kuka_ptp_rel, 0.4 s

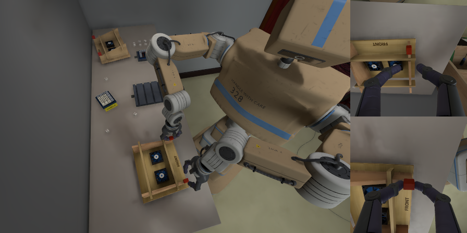R joints 108 15 -117 100 -65 11 16, 386 -163 84, 0 -1 -100, -93 37 0, 16, tips 0 -16 145, 0 17 145. L joints 109 1 -105 80 -69 8 60, 467 39 161, 23 -12 -97, 37 93 -3, 30, tips 0 24 146, 0 -23 146. Torso joints 486. Base. Camera 613 84 841, -37 -37 -85, -76 65 4

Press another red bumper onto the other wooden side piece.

R: PTP_REL {A1 2.26, A2 0.41, A3 1.04, A4 0.94, A5 -1.17, A6 2.00, A7 0.46}
R: GRIP(27.8)
R: SET_thumb({thumb_x 0.0, thumb_y -17.8, thumb_z 4.4})
R: SET_index({index_x 0.0, index_y 23.1, index_z 6.1})
L: PTP_REL {A1 0.00, A2 0.02, A3 0.03, A4 0.11, A5 -0.02, A6 -0.06, A7 0.08}
L: GRIP(30.7)
